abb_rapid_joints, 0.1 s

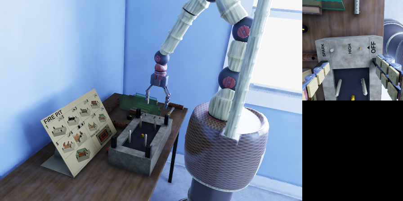R joints 5 -2 40 115 3 27 -105, 418 -26 206, 0 2 -100, -99 -13 -1, 102. Torso joints 283. Base. Camera -61 1087 793, 38 -82 -43, -89 -45 8
MoveAbsJ [4.9,-2.5,40.2,115.3,2.9,26.9,-105.0], vmax, fine, tool0;
g_MoveTo 101.9;
Set_torso [282.8];
Set_base [0.0,0.0,0.0];

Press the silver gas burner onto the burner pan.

MoveAbsJ [12.7,-1.1,40.2,113.9,1.1,26.7,-110.5], vmax, fine, tool0;
g_MoveTo 75.2;
